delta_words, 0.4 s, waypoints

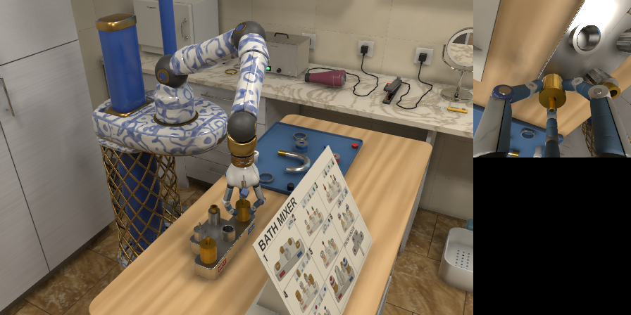R 6 734 950, 0 100 1, -89 0 46, 35, tips 0 -25 145, 22 13 146, -22 12 146. Base. Camera 810, -1 52 86, 100 2 0

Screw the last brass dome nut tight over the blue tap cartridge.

R up 1 cw 28 close 15t500522489i472486483m528485483 B500500500
